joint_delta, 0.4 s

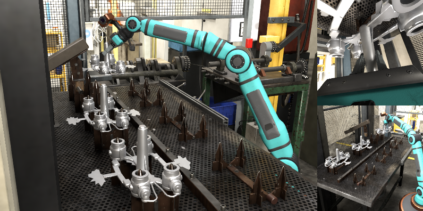R joints -7 22 56 4 54 -5, 1019 125 1165, 72 14 -68, -19 98 0, 30. Camera 33 1710 1480, 37 -87 -31, -92 -40 1

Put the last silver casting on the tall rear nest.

R459643275464575548470
